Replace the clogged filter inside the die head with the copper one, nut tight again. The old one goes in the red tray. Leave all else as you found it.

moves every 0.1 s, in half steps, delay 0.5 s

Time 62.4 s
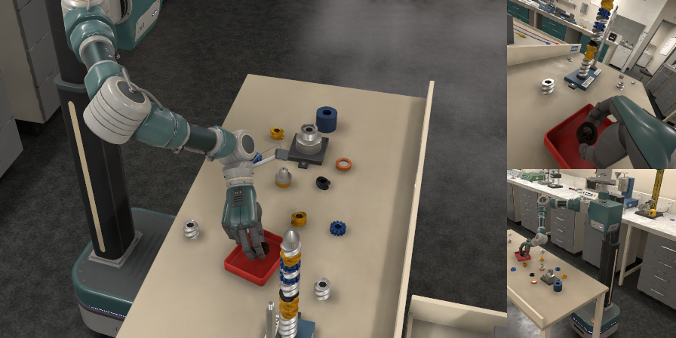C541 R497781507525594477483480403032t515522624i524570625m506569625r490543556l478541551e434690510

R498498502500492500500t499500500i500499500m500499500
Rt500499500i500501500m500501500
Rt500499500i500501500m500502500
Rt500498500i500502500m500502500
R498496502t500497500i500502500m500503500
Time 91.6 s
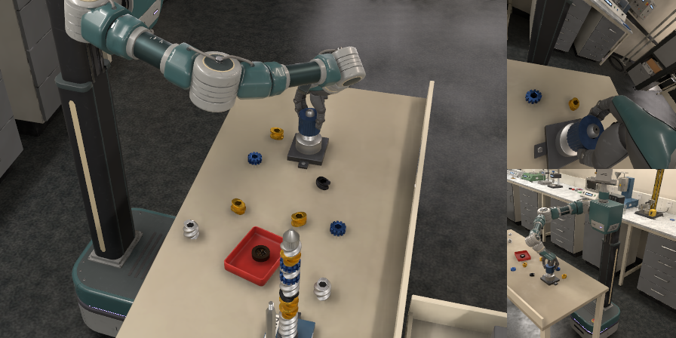C541 R530762599499600499455500589047t516515624i523578625m505576625r490543556l478542551e474698542

hold
R494502501t503520496i499487498m501489497
R494500501500496498500t501508499i500495499m500496499
R494500501500490498500t500499500i500501500m500501500
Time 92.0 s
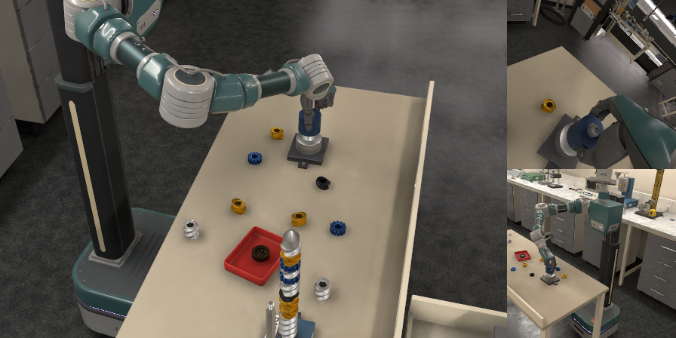C541 R530762598499600500523500597047t516516624i523579626m505577626r490543556l478542551e463695528

R496500501500478500500i500501500m500501500
R497500503500462500500t501498500i500501500m500501500
R500502502498432498500t501498500i500501500m500501500
R500502500496404499500t500494500i500504500m500504500r500499501l500500501
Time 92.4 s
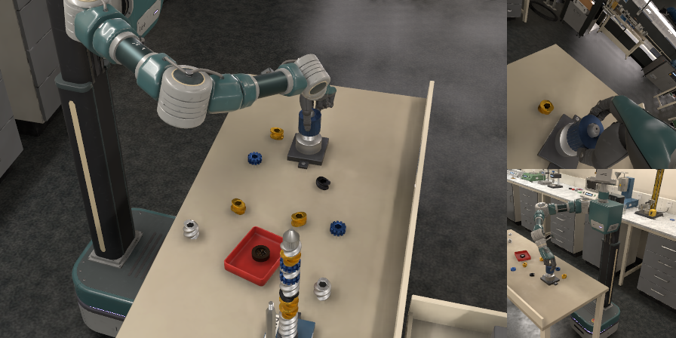C541 R530762598500600500526500596047t516516624i523579626m505577626r490543556l478542551e462694528

R500502502496388501500t499493500i500508500m501506499r500498504l500499504
R499500504498384500500t499495500i500506500m502506499r500499503l501497504
R497500505498384500500i500501500m502502499r500499506l500499504
R497498503496384501500i500497500l500500502
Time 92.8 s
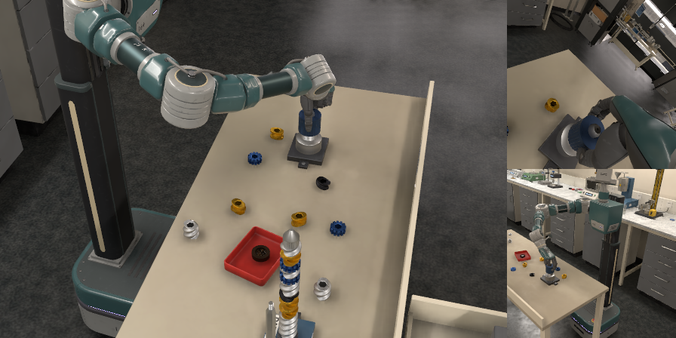C541 R529762598500600500506500600052t516514624i523582625m504581626r490543556l478542551e464696530

R498498500496384499500l500500502
R498498500496384499500r500500502
R498500500496384499500r500500502l501500502
R500500502496384499500e520462551
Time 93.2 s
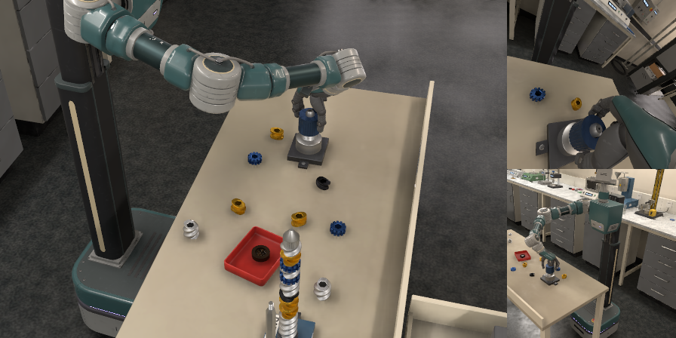C541 R529762598500600501433500575065t516508624i523589626m506587625r490542559l478539554e476698545

R500500502496384499500r500500502l500500502
R500498500496384499500r500499501
R498498500498384498500r500499501
R498498500498384500500l501500501
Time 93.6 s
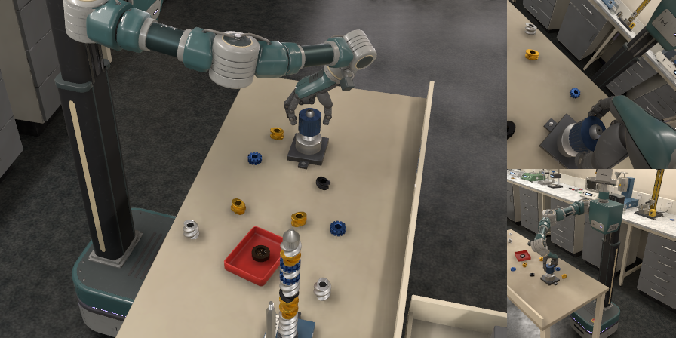C541 R529762598500600501400500502064t515507624i523586626m507586625r490541564l478539557e485696563

R498498502498386500500e493454479
R498498502498386500500e488462466
R498498500498386498500
R498498500498386498500
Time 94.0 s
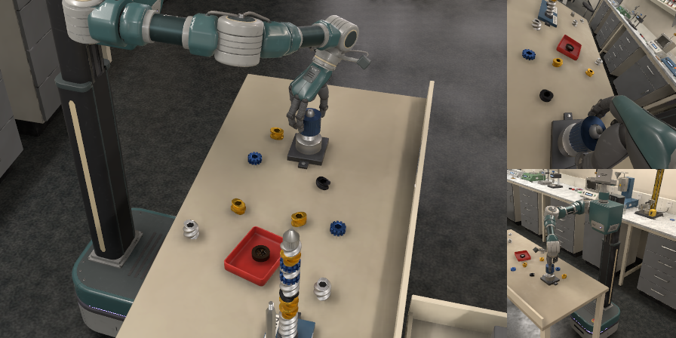C541 R530762598500600500431500428064t515507624i523586626m507586625r490540566l478539559e488688569

R497500503500384500500e465488424
R497498503500384500500e456508412
R498498500498386498500
R500496500498386498500
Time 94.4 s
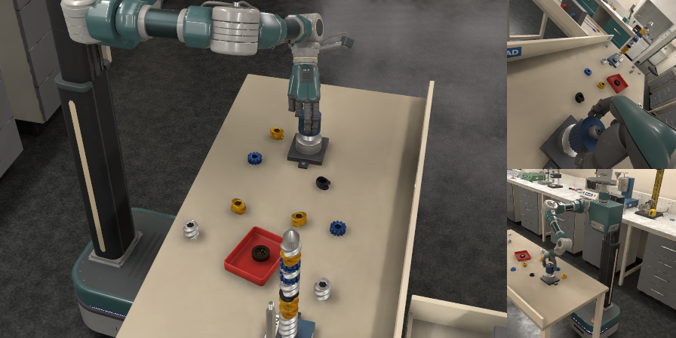C541 R530762598500600500506500400064t515507624i523586626m507586625r490540566l479539560e486679564

R498498502500386498500
R498498500500392498500
R500498500500428498500
R502498500502470498500
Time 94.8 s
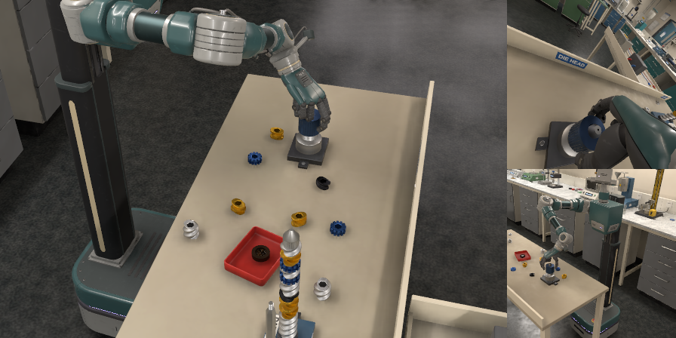C541 R529762598499600500577501437064t515507624i523586626m507586625r490540566l479539560e479676549

R502498502502494500500
hold
hold
R498500502500506500500t500502500i500499500m500498500
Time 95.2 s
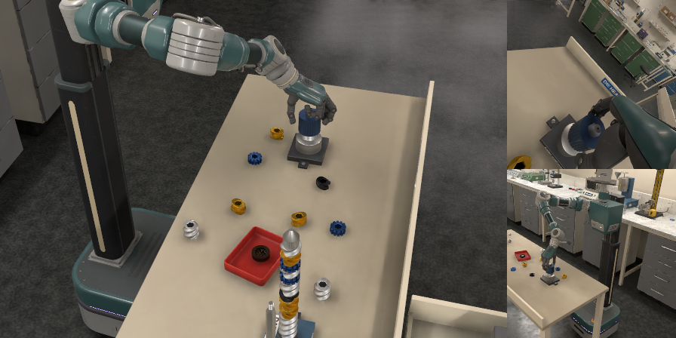C541 R529762597500600499600500509064t515507624i523586626m507586625r490540566l479539560e469671535

R500500502500508500500t500505500i500496500m500495500
R499500504500508500500
R500500502500506500500t500505500i500496500m500495500
R498500502500506500500t499504500i500495500m500495500
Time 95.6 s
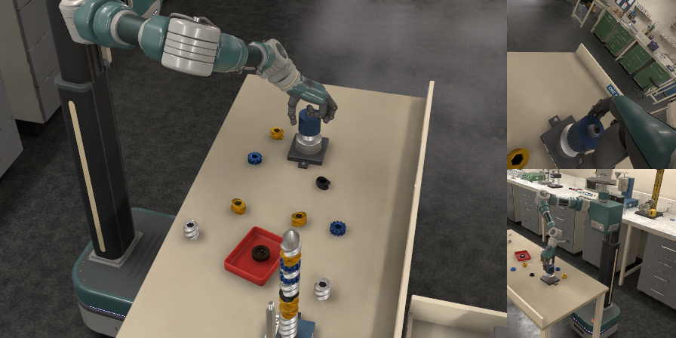C541 R529762597500600500599500516064t515507624i523586626m507586625r490540566l479539560e467670533

R498500502500508500500t499504500m500495500
R498500502500516500500t500499500i500499500m500499500
R498500502500532500500t501507499i500497499m500497499r500500499l500500499
R498500502500562502500t502515498i500493499m499494498r500500497l500500497e530512534
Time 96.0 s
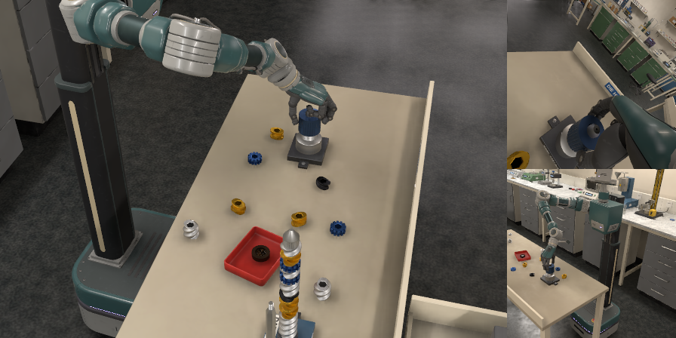C541 R530762598500600500599500511056t516511624i523583626m507582625r490540566l479539560e467671533

R498500502500590502500t502521497i499490499m499490498
R501500504500606502500r500500497l501500497
R500500502500608500500t502521497i499489499m500489498r500500497
R500502502500608500500r500500497l500500498
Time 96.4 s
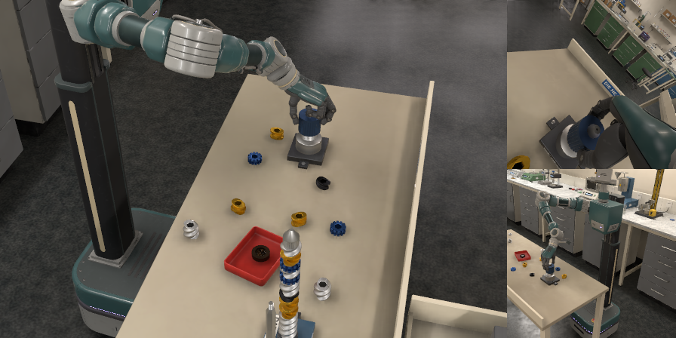C541 R530762597500600501600500502052t515512624i524580626m507579625r490540566l479539560e468672534

R500502502500608502500t503522496r500500497l500500498
R500502502500610502500i499491499m500491498r500500497l500500498
R500502502500610502500
R500502502502608502500r500501498l500501498e523532556
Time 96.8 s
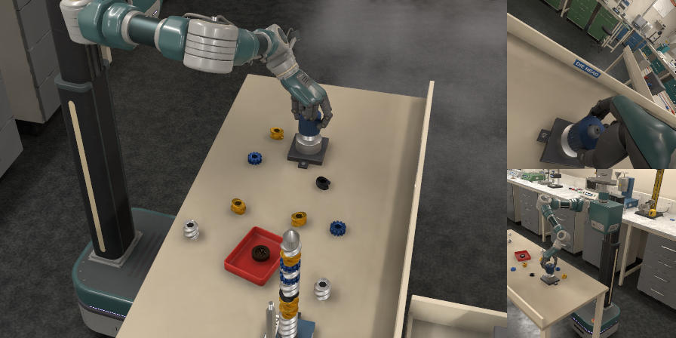C541 R529762598500600501582501442049t515514624i524578625m506578625r490540563l479539556e475676543

R500502500502608500500e517516549
R500504500502608500500e514504546
R502504500502610500500t505522496r499501499l500501499
R502502500502610500500e505522523
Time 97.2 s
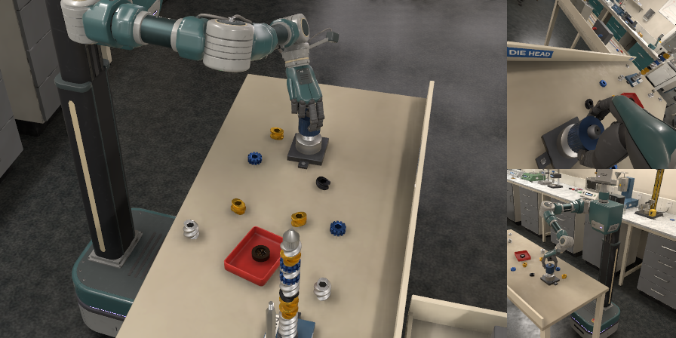C541 R529762598500600500518500402048t514514624i524578625m506577625r491540559l479540554e483683556

R502502498504610499500
R502504498504610499500i498490498r500501499
R502502498504610499500
R502502498502610498500
